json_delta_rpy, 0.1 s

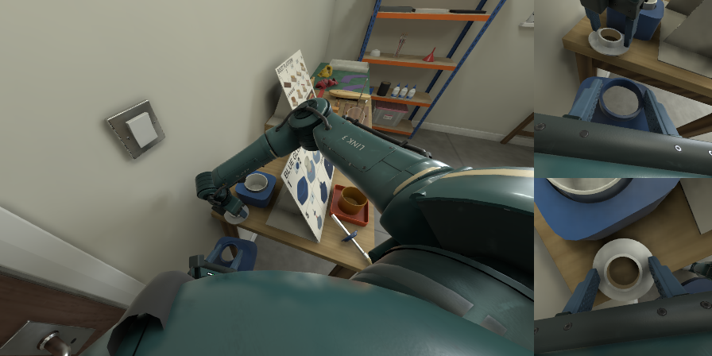R 481 -104 880, 15 -31 -94, -89 -46 1, 68. L 340 -31 892, 66 -59 -46, -66 -75 1, 57. Base. Head -27 46. Camera 101 -37 1428, 62 -32 -72, -45 -89 0

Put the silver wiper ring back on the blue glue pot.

{"left": {"grip": 0.43}}
